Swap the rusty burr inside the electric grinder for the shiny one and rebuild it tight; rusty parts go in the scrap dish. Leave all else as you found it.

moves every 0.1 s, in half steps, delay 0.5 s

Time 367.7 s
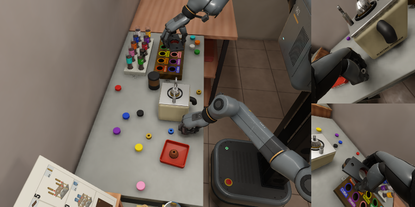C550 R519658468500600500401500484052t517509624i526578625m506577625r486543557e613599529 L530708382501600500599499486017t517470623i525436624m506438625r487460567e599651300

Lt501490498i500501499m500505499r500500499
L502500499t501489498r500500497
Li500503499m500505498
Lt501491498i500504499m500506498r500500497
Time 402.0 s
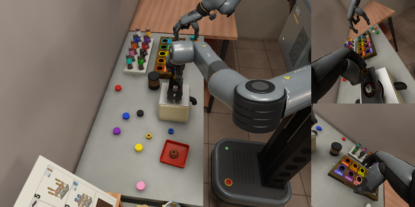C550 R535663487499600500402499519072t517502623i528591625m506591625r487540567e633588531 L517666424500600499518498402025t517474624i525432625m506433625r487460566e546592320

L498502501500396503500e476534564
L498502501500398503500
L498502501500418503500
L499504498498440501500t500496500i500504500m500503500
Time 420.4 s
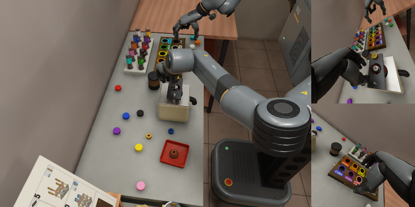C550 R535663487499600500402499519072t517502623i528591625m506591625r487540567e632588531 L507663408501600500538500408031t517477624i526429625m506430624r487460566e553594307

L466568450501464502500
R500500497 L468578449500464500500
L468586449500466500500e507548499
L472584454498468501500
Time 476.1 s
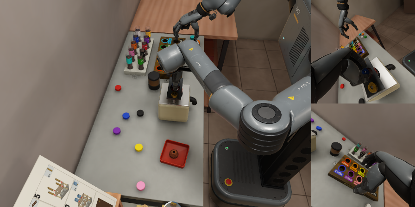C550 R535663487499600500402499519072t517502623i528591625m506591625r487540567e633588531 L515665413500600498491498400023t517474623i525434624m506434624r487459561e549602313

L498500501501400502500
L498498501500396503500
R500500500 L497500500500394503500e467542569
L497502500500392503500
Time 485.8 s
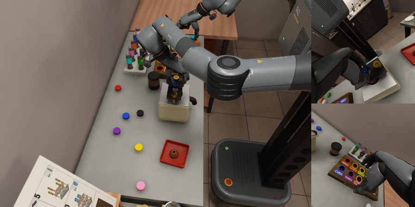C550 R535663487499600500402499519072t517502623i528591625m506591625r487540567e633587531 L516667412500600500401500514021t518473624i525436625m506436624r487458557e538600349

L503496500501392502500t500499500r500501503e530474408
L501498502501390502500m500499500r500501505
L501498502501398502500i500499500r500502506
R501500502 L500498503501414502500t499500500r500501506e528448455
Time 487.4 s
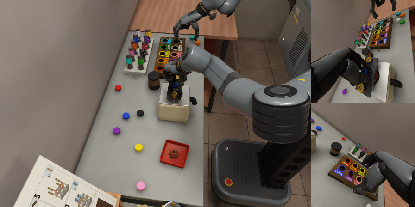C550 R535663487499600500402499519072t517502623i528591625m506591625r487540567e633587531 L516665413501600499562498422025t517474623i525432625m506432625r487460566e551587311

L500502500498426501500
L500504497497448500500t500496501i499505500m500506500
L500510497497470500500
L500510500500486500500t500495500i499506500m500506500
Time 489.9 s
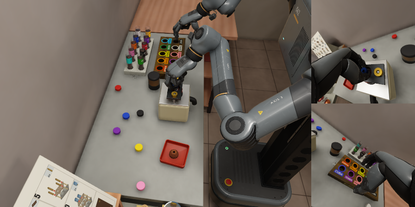C550 R535663487499600500402499519072t517502623i528591625m506591625r487540567e633588531 L515667412501600500592499540016t516470624i525438625m506438625r487458558e554640335

L502500503502612499500
L502502503502610499500t504480494
L502502503502610499500
L502502503502604499500e486432483
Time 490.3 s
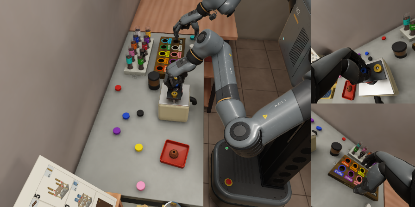C550 R535663487499600500402499519072t517502623i528591625m506591625r487540567e633587531 L515667413500600500600500507016t516471624i525438625m506438624r486457557e554636326

L502502503500598497500
L501502502500596497500
L502502503502596499500
L502500503500600500500
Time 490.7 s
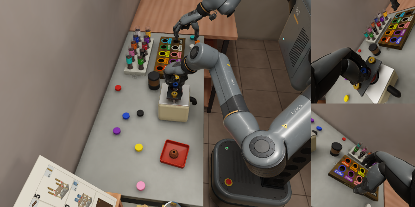C550 R535663487499600500402499519072t517502623i528591625m506591625r487540567e633588531 L515667413501600499573499432016t516471624i525439625m506438624r486457557e558625310

L502500503499606498500
L501500502499610498500
L503500500499610498500m500507498e461498594
L503500500499612498500e463482599
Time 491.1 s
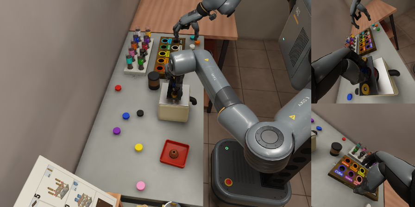C550 R535663487499600500402499519072t517502623i528591625m506591625r487540567e633588531 L515667412500600499507499400016t517471624i525439625m506439624r486457557e554614309

L502500499497612500500
R500500500 L502498499497602500500t501488497i500505498m500504498
L500498500497580500500t500499500i500501500m500500499e486476567
L500498500496552501500t500501500i500499500m500499500e489464544
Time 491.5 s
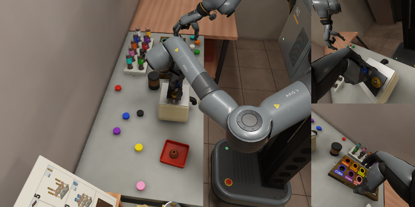C550 R535663487499600500402499519072t517502623i528591625m506591625r487540567e633588531 L515667412499600500437499423016t518472624i525439625m506440624r486457557e546615323

L502496499496526501500t499502500i500499500m500498500
L502494499497498500500t499502500i500499500m500498500e497478502
L502496499498470501500t499502500i500498500m500497500e498478481
L500496497498442501500t500503500i500497500m500497500
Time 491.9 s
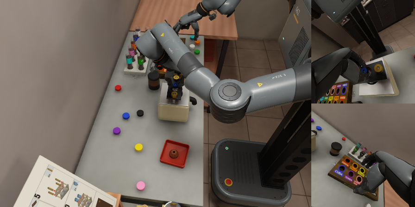C550 R535663487499600500402499519072t517502623i528591625m506591625r487540567e632588531 L516667412500600501400500491016t518472624i525438625m506439625r486457557e541612342

L502498499500416500500i500497500m500497500
L502496499500398500500t500500499r500501503
L502496499500392500500t499498499m500498500r500501505
L502496499501392502500r500501505
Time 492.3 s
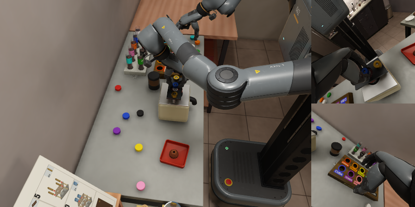C550 R535663487499600500402499519072t517502623i528591625m506591625r487540567e632588531 L516667413500600500401500513021t518475624i525436625m506437624r486457557e539606348

L501498502501390502500r500501506e536476409
L501500502501394502500t500499500r500501505
R501500502 L500500500501404502500t500499500r500501504
R501500502 L498500501501410502500
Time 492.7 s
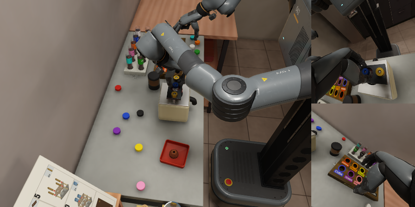C550 R535663487499600500402499519072t517502623i528591625m506591625r487540567e632587531 L516666413499600499410499456027t518477624i525433625m506434624r486458557e541606334

L500500503501414502500r500500501e519474470
L501500502501420502500
L501500502501418502500
L501500502501410502500
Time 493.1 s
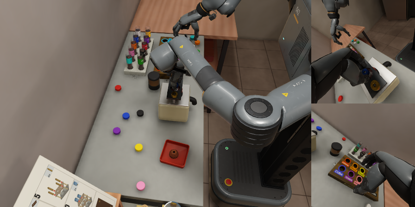C550 R535663487499600500402499519072t517502623i528591625m506591625r487540567e632588531 L516665413500600498469498405026t517475623i525433625m506433625r487459564e548602316

L498498501501404502500
L498498501500398503500
L498500501500392503500
L498500501500392503500e465540573
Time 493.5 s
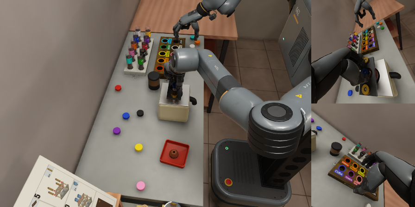C550 R535663487499600500402499519072t517502623i528591625m506591625r487540567e633588531 L515665413501600499532498405025t517474623i525433625m506433625r487460566e552598308

L499502498498396501500
L499502498497414502500
R499500498 L500504497497436502500t500498500i500504499m500503500
L500506497498460501500t500496500i499507499m500505500
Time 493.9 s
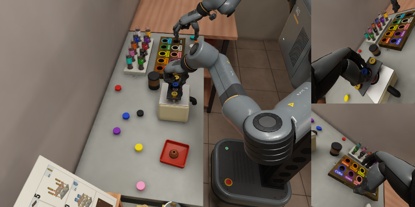C550 R535663487499600500402499519072t517502623i528591625m506591625r487540567e633588531 L516665413502600500586498449025t517474623i525433625m506433625r487460566e551607311

L500508497497478500500t500496500m500505500
L502506499t500496500i500504500m500505500
Lt500496499i500500499m500501499
Lt501489497i500503499m500504498r500500498
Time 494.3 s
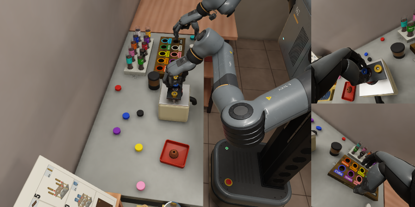C550 R535663487499600500402499519072t517502623i528591625m506591625r487540567e633588531 L515666413501600501598499520025t517474623i525433625m506433625r487460566e545616326

L502504499t501483494i499507497m500507496r500500497
L502502499500504500500t501484495m500508497e499492496
L499502498500522500500i499508498m500508497r500500497e501484479
L499502498500546500500t501486496r500500497
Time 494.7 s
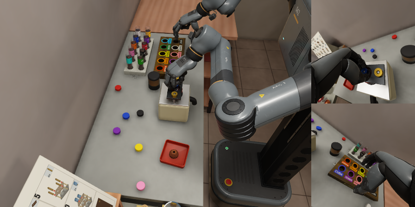C550 R535663487499600500402499519072t517502623i528591625m506591625r487540567e632588531 L515667413500600500592500540019t517472624i525437625m506436625r487460566e545619332

L499502498500576497500
L499504498500600497500t501487496i500506498r500500497e529460417
L502504499502610499500
R500500500 L502504499502610499500
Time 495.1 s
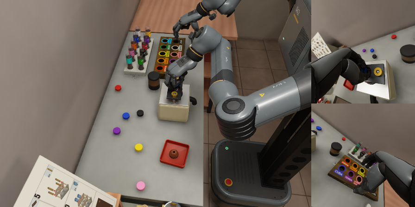C550 R535663487499600500402499519072t517502623i528591625m506591625r487540567e632588531 L515667413500600500593500537016t517470623i525437624m506436624r487460564e544619332

L500504500500610500500m500506498r500499498e526450449
L501506502499606498500t500487497r500499498e512436473
R500502503 L500506500500594497500
L499504498502582499500i500505499r500499499
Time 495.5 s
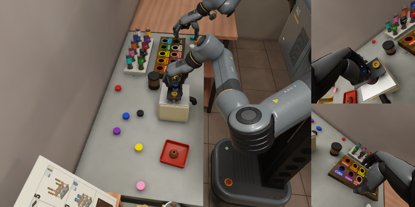C550 R535663487499600500402499519072t517502623i528591625m506591625r487540567e632588531 L515667413501600500597499478016t518471623i525438624m506437624r487460560e548612319

L499504498502574499500
L499506498500576497500
Re499500498 L498506501500578497500e477496536
L498504501502580499500
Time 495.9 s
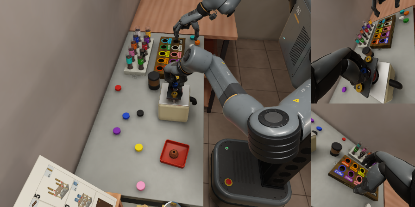C550 R535663487499600500402499519072t517502623i528591625m506591625r487540567e632587531 L516667413500600498552498415016t517471623i525439624m506437624r487459558e553601308

R497500500 L500504500502592499500
L501504502499604498500
L500504503499610498500e463530589
L500504503500612497500
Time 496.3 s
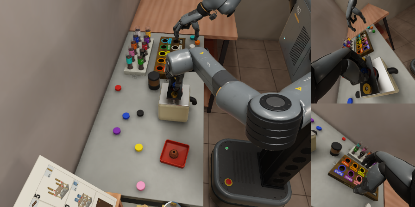C550 R536663487499600500402499519072t517502623i528591625m506591625r487540567e632587531 L516667412500600499499499400016t517471623i525438624m506437624r487458557e550594311

L500502503500614497500e473512605
L500502503499608498500t500490497i500504499m500504499
L500502503499588498500t500496499i500501499m500501499
L501502502499564498500t500501500i500499500m500499500
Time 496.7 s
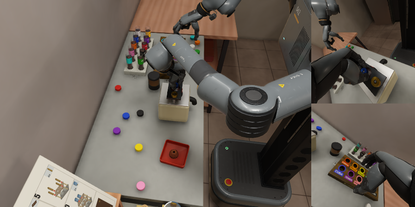C550 R535663487499600500402499519072t517502623i528591625m506591625r487540567e632587531 L516667412499600499435499424016t517471623i525439624m506437624r487458557e544599322

L501500502498536501500i500499500
L501498502498510501500t499502500i500498500m500498500
L503496500500480500500i500498500m500498500e501492484
L501496502500454500500t499501500m500498500
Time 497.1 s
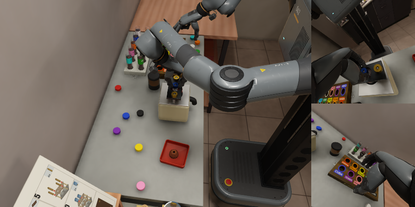C550 R535663487499600500402499519072t517502623i528591625m506591625r487540567e632587531 L515667412499600500400500493017t518471623i525438624m506437624r487458557e539602342

L501496502500426500500
L503496500501404502500e513494419
L502496499501394502500
L502496499503392500500e527480405
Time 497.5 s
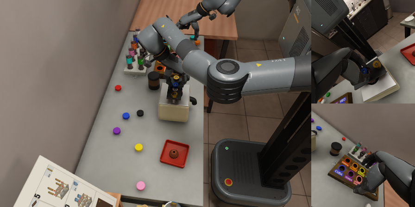C550 R535663487499600500402499519072t517502623i528591625m506591625r487540567e632587531 L516667412499600500401499512021t518474624i525436624m506436624r487458557e539603348

L500498500503392500500
L500498500501394502500t500499500i500498500m500499500r500501504
L501500502501404502500r500502506e533454439
L501500502501418502500r500502507
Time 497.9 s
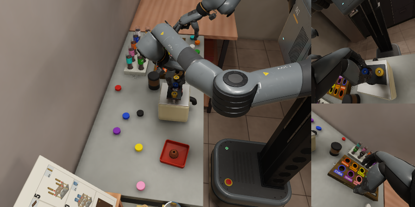C550 R535663487499600500402499519072t517502623i528591625m506591625r487540567e633587531 L516666413499600499411499454024t517475624i525435624m506434624r487458557e540601337

L498500501501424502500r500501505e520454474
L498500501501430502500r500500504
L501498502501434502500i500499501
L504500502501434502500
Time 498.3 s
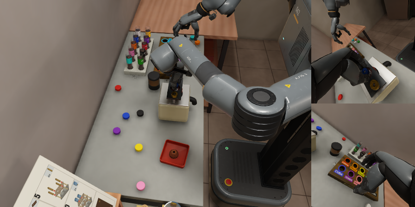C550 R535663487499600500402499519072t517502623i528591625m506591625r487540567e632587531 L515666412500600498470498405024t517474624i525434624m506434624r487458559e546596318

L500502500501426502500e505530486
L498500501501416502500
L498498501501406502500
R500500500 L497498500501398502500e474538535
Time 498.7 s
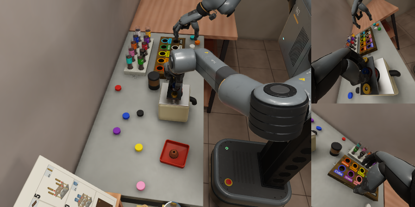C550 R535663487499600500402499519072t517502623i528591625m506591625r487540567e632587531 L515666413500600499524498403024t517474624i525433624m506433624r487460566e551587312

L497500502501392502500
L498500501500392503500e461532576
L500502500497402502500
L500502500497422502500
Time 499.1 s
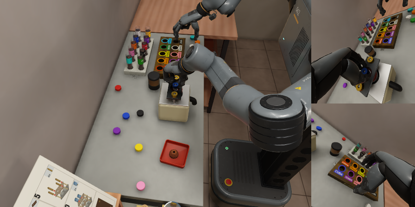C550 R535663487499600500402499519072t517502623i528591625m506591625r487540567e632587531 L516666413501600499573498432025t517474624i525432625m506433624r487460566e551593310

L500504500498448501500t500495500i499507500m500504501
L500508497500468500500e492508529
L500510497499484498500t500498500i499507499m500505500
Lt500500499i500502499m500506499
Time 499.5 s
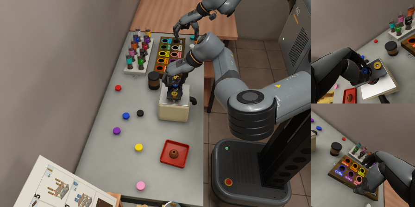C550 R535663487499600500402499519072t517502623i528591625m506591625r487540567e632587531 L515666413501600501600499504024t517474624i525432625m506433624r487460566e545601321

Lt500494499i500505499m500503499
L500504497500500500500t501487497i499507498m500504498r500500498
Lt501482495i499509497m500505497r500500497
hold
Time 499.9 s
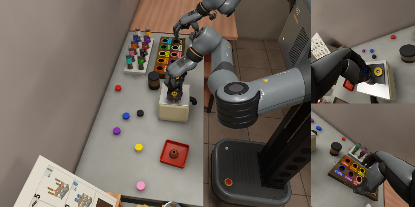C550 R535663487499600500402499519072t517502623i528591625m506591625r487540567e632587531 L515667413500600501592500538019t517472624i525437625m506436625r487460566e542605331

L500502497499510498500i499508498m500506498r500500497
L500502497499530498500t502484496r500500497
L500502497499556498500
L500504497499584498500i499509497r500500497
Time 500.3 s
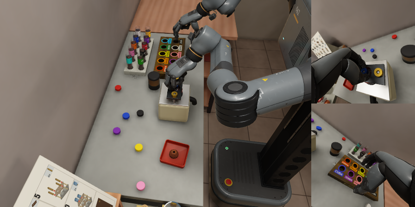C550 R535663487499600500402499519072t517502623i528591625m506591625r487540567e632587531 L515667413500600501592500539017t517472624i525439625m506438625r487460566e541605332

L502504499502600499500e533468421
L502504499502608499500
L502504499499608498500m500505498r500499498
L502506499499604498500e526460459
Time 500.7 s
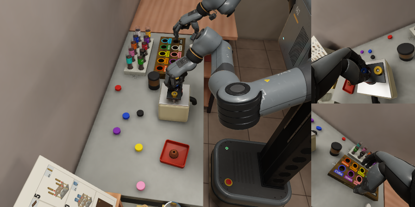C550 R535663487499600500402499519072t517502623i528591625m506591625r487540567e632587531 L515667413500600500597500525017t517471624i525438625m506438624r487460562e542604330

R500502503 L503506500500598497500e513442485
L502506499502580499500t500485496r500499498
L502506499502568499500
R500500500 L500504497500562497500
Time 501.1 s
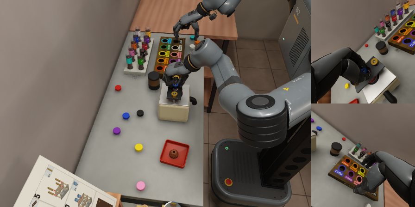C550 R535663487499600500402499519072t517502623i528591625m506591625r487540567e632587531 L515667413500600500589499455016t518471624i525438625m506438624r487460559e548598315

L499506498499558498500
L502504499500554500500
L503504500502538499500
hold
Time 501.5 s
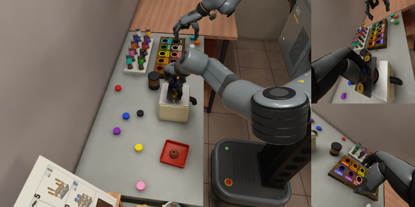C550 R535663487499600500402499519072t517502623i528591625m506591625r487540567e632587531 L516667413500600499543499410016t518471624i525438625m506438624r487458557e551588311

R499500498 L502504499
hold
L502504499500504500500
L502504499500526500500
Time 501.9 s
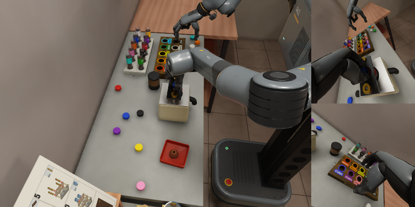C550 R535663487499600500402499519072t517502623i528591625m506591625r487540567e633587531 L515667413500600499505499400016t518471624i525438625m506439624r487458556e549582315

L502504499500556500500t498485495r500499500e483530521
L504504499500574500500
L504504499502576499500
L503502500500552497500
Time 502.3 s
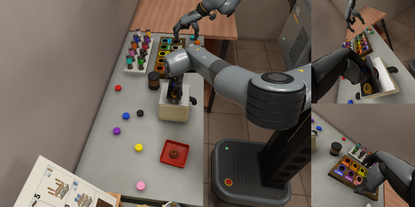C550 R535663487499600500402499519072t517502623i528591625m506591625r487540567e632587531 L515667413500600499502499400016t519471624i525438625m506439624r487458556e549583316

L503502500500524497500
R502498499 L503502500500508500500t495485496m500504499
L503502500
L501502502500504500500
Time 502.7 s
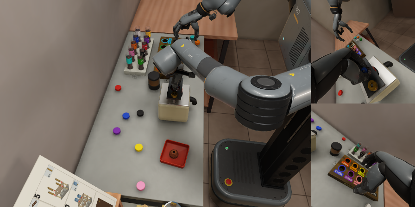C550 R535663487499600500402499519072t517502623i528591625m506591625r487540567e632587531 L515667412499600499463499407016t519470623i525438625m506439624r486457556e546589319

R500500503 L500502503500526500500
L500502503500556500500i500506498m500507497e483516544
L498502504500572500500
L496500505500574500500
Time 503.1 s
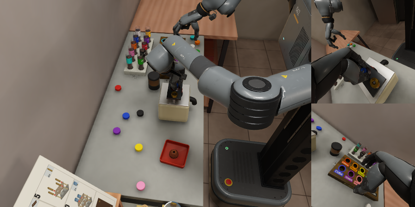C550 R535663487499600500402499519072t517502623i528591625m506591625r487540567e632587531 L516667412500600499448500414015t519470623i525439625m506438625r486457556e544593323

L496500505502552499500e486508547
L498500507502524499500t494487496m500508497
L499500508
L499500508501502502500
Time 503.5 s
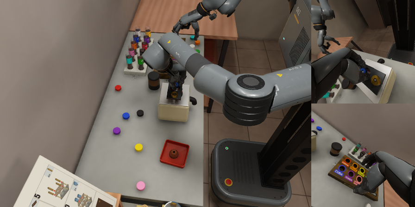C550 R535663487499600500402499519072t517502623i528591625m506591625r487540567e632587531 L516668412500600499428499430014t519469624i525441624m506436625r486457556e543594327

Lt493487495
Lt494489496i500504499m500507497
Lt498495499i500502500m500503499
Lt501500500i500499500m500499500
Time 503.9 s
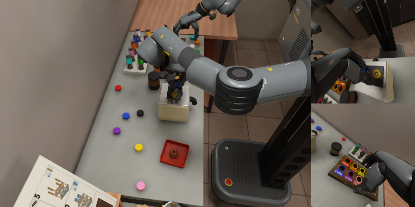C550 R535663487499600500402499519072t517502623i528591625m506591625r487540567e632587531 L516668411500600499411500455013t520469624i525441624m506437625r486457556e540596335

Lt501501500
L499500506t500501500i500498500m500498500
Lt499501500i500498500m500497500
R499500498 L500500503t499503500i500495500m500495500
Lt497504500i501492500r500501505
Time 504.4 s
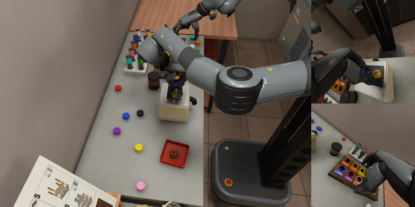C550 R535663487499600500402499519072t517502623i528591625m506591625r487540567e633587531 L516668412500600499411500455014t519470623i525441624m506437625r486457556e540597335

Lt496504499m500498500
Lt496502499i500496500r500501505
L500498500t498499500r500501505
L500490500r500501505
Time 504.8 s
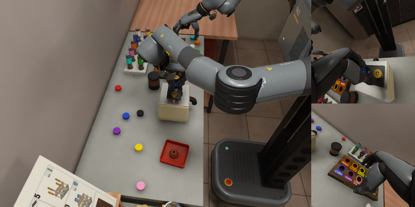C550 R535663487499600500402499519072t517502623i528591625m506591625r487540567e633587531 L516668412500600499411500455019t521473624i525438624m506435625r486457556e540597336

L499480498r500501504
L502476499
L502476499500498500500t500502500i500499500m500498500
L500484500500478500500t500507500i501493500m500493500
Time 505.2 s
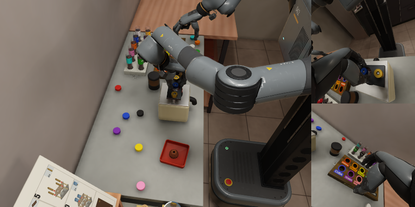C550 R535663487499600500402499519072t517502623i528591625m506591625r487540567e632587531 L516668413500600500411500455029t517477623i526431624m506431625r487458561e540597336

L500492500500454500500t500513500i501488500m500488500e512486460
L500500497500426500500t500517500i502484500m500484500e520474441
L500500497498404501500t500518500i502482500m500482500
L502500499501398502500t500514500i501486500m500486500
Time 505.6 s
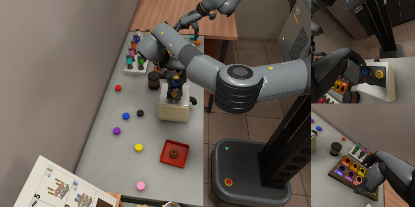C550 R535663487499600500402499519072t517502623i528591625m506591625r487540567e632587531 L516664412500600500411500455027t517475624i526431624m506431625r487459566e540595335

R503500500 L501500502501402502500e534454446
L500500500501412502500
L498500501501426502500
R500500503 L499498508501444502500
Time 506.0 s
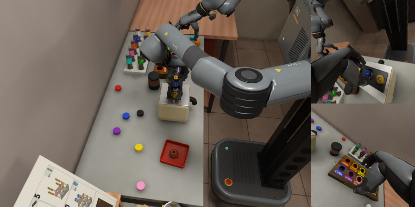C550 R535663487499600500402499519072t517502623i528591625m506591625r487540567e632587531 L516662412500600499430499429050t517486624i527420625m506420625r487459566e543592327

L494494518501466502500e500476510
L487490528501474502500
L478488540500472500500
L473490547500468500500
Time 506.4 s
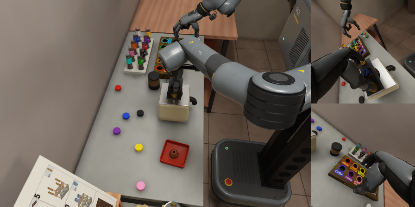C550 R535663487499600500402499519072t517502623i528591625m506591625r487540567e632587531 L516662412500600498494498400077t516500624i528406625m506406625r487459566e549582315

L471494551501466502500
L471500551501466502500
R499500498 L473504549501466502500
L474510548501466502500
